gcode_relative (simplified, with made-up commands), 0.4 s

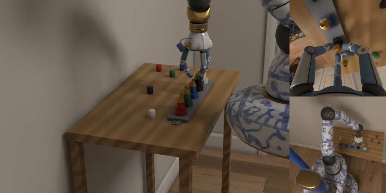R 377 -174 70, 0 -1 -100, 60 -80 1, 28, tips 0 -22 146, 19 11 146, -19 11 146. Base. Camera -12 1306 625, 34 -86 -38, -93 -35 -3

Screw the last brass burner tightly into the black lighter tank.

G91 G1 X0.6 Y-0.3 Z0.2 A0.0 B-0.1 C47.8 S28.6
